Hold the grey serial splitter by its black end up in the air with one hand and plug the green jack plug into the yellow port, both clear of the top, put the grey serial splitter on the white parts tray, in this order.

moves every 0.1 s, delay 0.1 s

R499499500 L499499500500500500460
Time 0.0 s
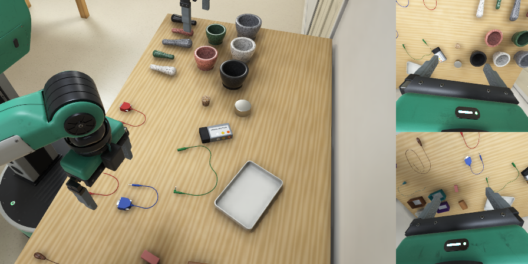C552 R457634322500600499543501590110e371592288 L500621439500600499543501590110e458577523

L498501496500500500460
L497505491500499500460
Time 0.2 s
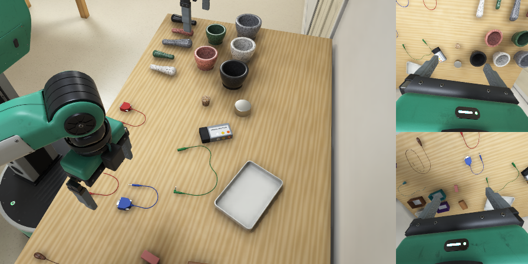C552 R457634322500600499543501590110e371592289 L500621439500600499543501590100e458577523

L496513480500498500460
L496521467500497500462
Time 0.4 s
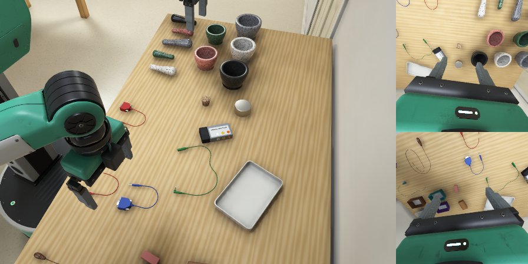C552 R457634322500600499543501590110e371592289 L499622437500600499542501591060e458577522

L495528457500497500500
L493532450500496499500e514507457
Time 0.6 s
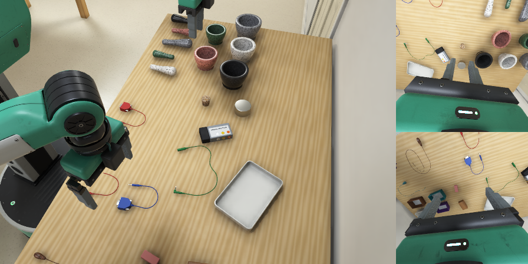C552 R457634322500600499543501590110e371592289 L499628429499600499540501592032e460578517

L493534449500496499500e513509454
L493534448500496499500e511511452
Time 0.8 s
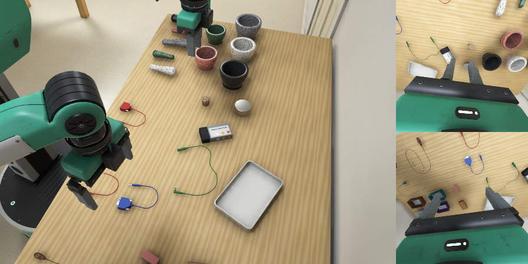C552 R458634322500600499543501590110e371592289 L497637415500600500537500593032e465581504

L493534448500496500500e509514451
L493534448499496500500e507516449
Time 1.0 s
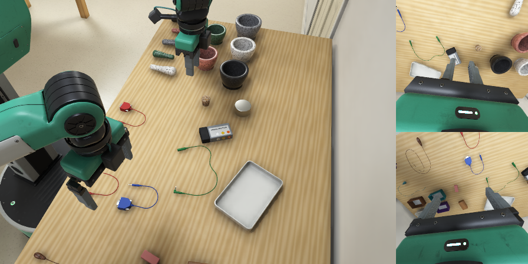C552 R457634322500600499543501590110e371592289 L496642407500600500535500594032e466582498

L493535448499495499500e505518446
L493535449500495499500e501520447
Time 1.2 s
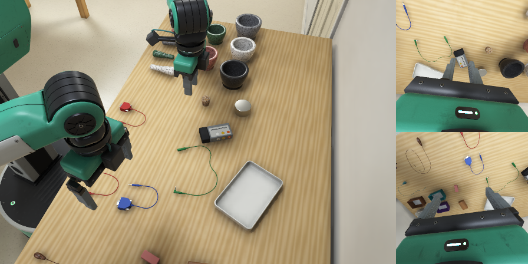C552 R457634321500600499543501590110e371592289 L495652393500600500531500595032e468586483

L493534450500496499500e498521446
L494533451499496500500e495522446
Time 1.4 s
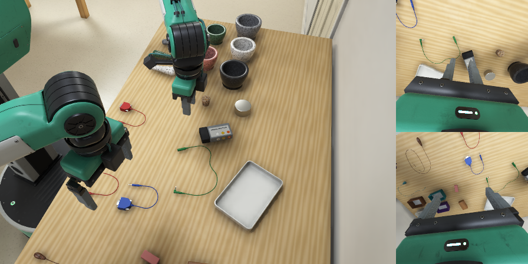C552 R457634321500600499543501590110e371592289 L493659382500600501528500596032e467591472

L494532452499496500500
L494531455500496499500
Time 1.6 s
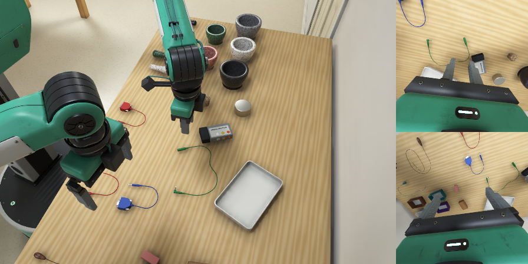C552 R457634321500600499543501590110e371592288 L493665374499600500526500597032e467593466

L495530458500497499500
L495531459499497499500
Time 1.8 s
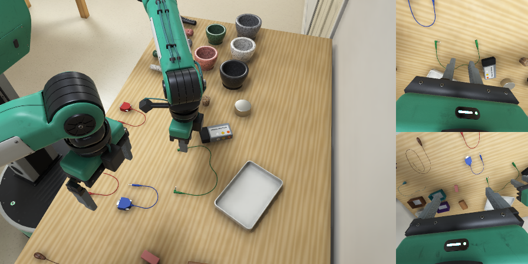C552 R457634321500600499543501590110e371592288 L491673363500600501523499597032e463600451

L495532460499497499500
L495531462
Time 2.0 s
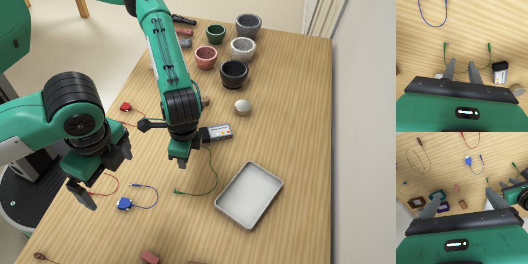C552 R457634321500600499543501590110e371592288 L490678356500600500521500598032e461603446

L496525470500498500500
L497517481
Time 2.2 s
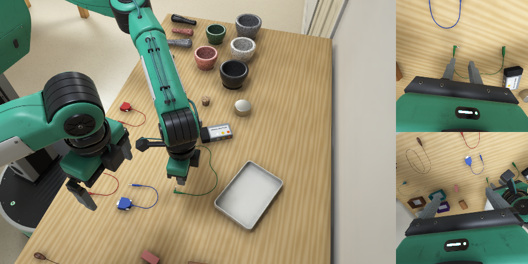C552 R457634321500600500543501590110e371592288 L489686347499600501519499598032e453611431

L499508491
L500502498499500499500
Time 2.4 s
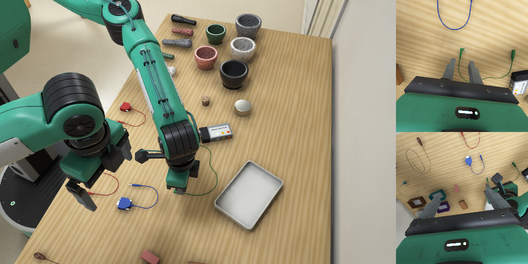C552 R457634321500600500543501590110e371592289 L489688344499600501519499598032e450614427

hold
hold
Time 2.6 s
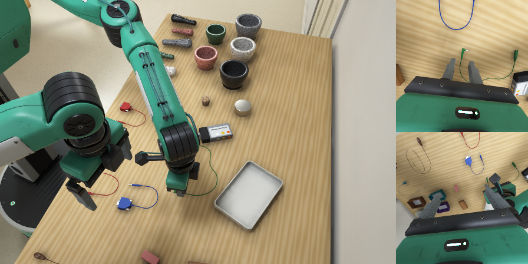C552 R457634321500600500543501590110e371592289 L489688344500600500519500598032e451614427

hold
hold
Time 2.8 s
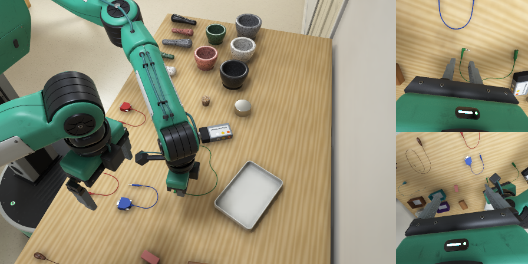C552 R457634321500600500543501590110e371592289 L489688344500600500519500598032e451614427

hold
L498497503
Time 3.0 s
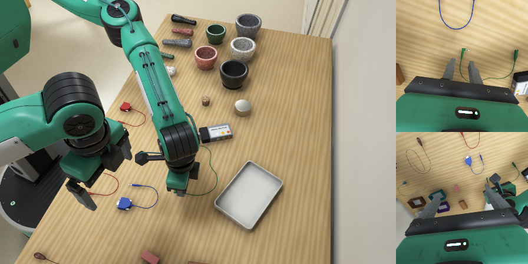C552 R457634321500600500543501590110e371592288 L489688344500600500519500598032e451614427

hold
hold
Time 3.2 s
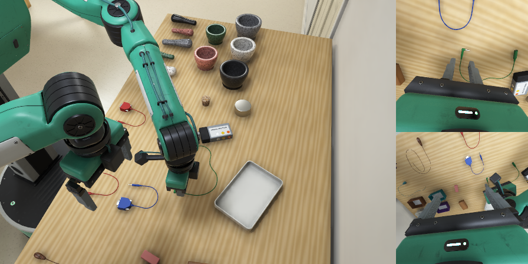C552 R457634321500600500543501590110e371592288 L489688344500600500519500598032e451613428

hold
L499503502500500500485e496503493
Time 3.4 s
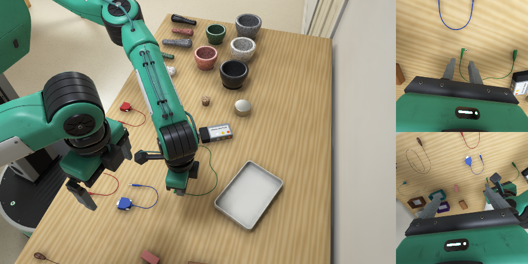C552 R457634321500600500543501590110e371592289 L489688344500600500519500598032e451613428

L499508502e494504493
L499514501
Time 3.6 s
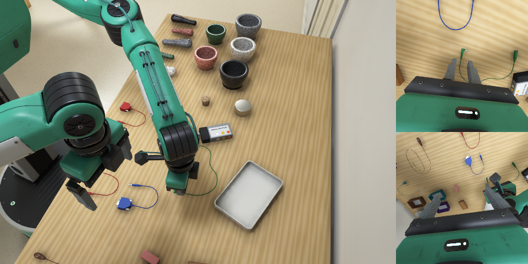C552 R457634321500600500543501590110e371592289 L489689344500600500519500598017e451613427

L498518500
L498516501
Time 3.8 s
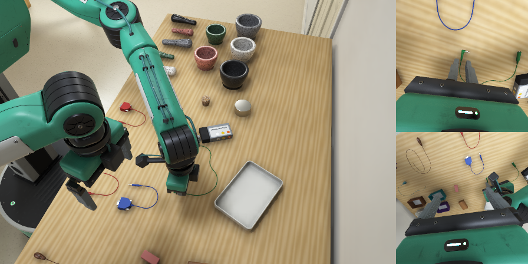C552 R457634321500600500543501590110e371591288 L489692344500600500519500598017e450614427

L499510502
L500504502
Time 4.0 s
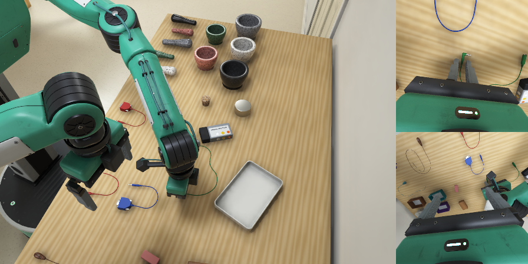C552 R457634321500600500543501590110e371592288 L489696344500600500519500598017e449617426

hold
hold
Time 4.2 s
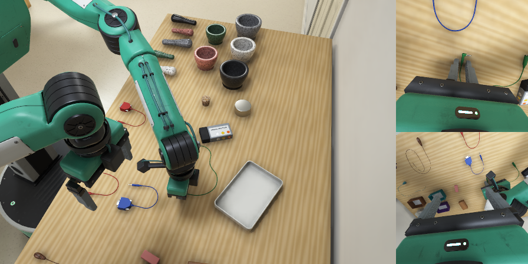C552 R457634321500600500543501590110e371592288 L489697344500600500519500598017e448618425

L498499502500500500483
hold
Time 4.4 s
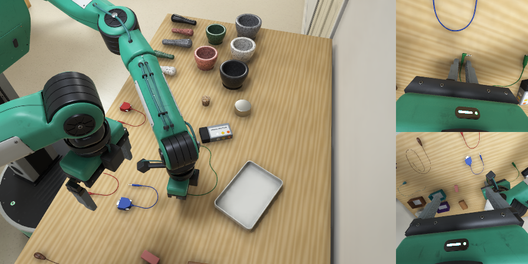C552 R457634321500600500543501590110e371592288 L489697344500600500519500598005e448618425

hold
hold
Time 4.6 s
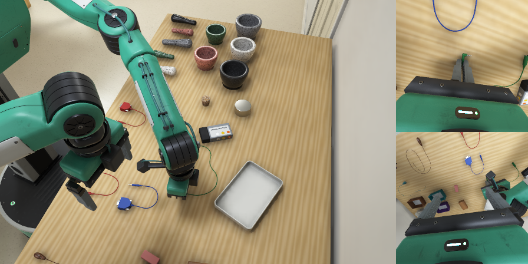C552 R457634321500600500543501590110e371592288 L489697344500600500519500598005e448618425

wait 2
R499500500502500499460 L499491501499500500500
R499501497505500497460 L498482500
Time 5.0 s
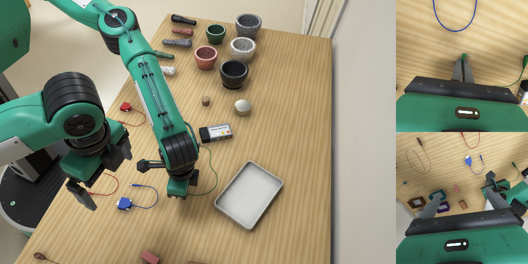C552 R457634321500600501543499590105e370592288 L489696344500600500519500598005e449617426

R498503491510500495460 L494468496496501502500
R497504486515500493460 L490458490492502504500
